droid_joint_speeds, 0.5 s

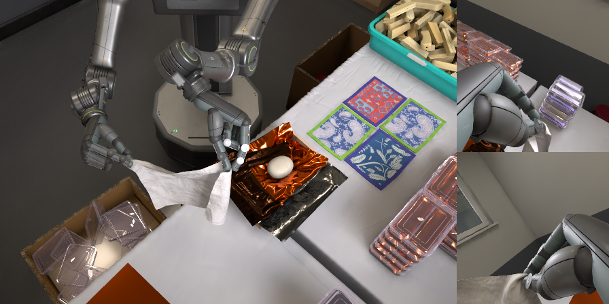R joints 40 17 96 34 -40 60, 842 -158 1039, 52 83 -18, 83 -45 34, 0, tips 15 48 149, 20 61 149, 7 54 74, -12 51 67, -26 50 60. L joints 80 -6 58 -43 -102 112, 893 80 1116, 77 -1 -64, -1 -100 0, 0, tips 18 -53 147, 19 -70 149, 8 -53 74, -12 -51 66, -26 -50 60. Torso joints 596. Camera 1337 61 1842, -55 2 -84, 1 100 2

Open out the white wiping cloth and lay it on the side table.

[0.37, -0.04, -0.69, -0.09, 0.20, -0.13, 1.00, 0.000, 0.000, 0.000, 0.000, 0.000, 0.000, 0.000, 0.000, 0.000, 0.000, 0.000, 0.000, 0.000, 0.000, 0.000, 0.00, 0.03, -0.23, 0.04, 0.08, 0.13, 1.00, 0.000, 0.000, 0.000, 0.000, 0.000, 0.000, 0.000, 0.000, 0.000, 0.000, 0.000, 0.000, 0.000, 0.000, 0.000, 0.000]
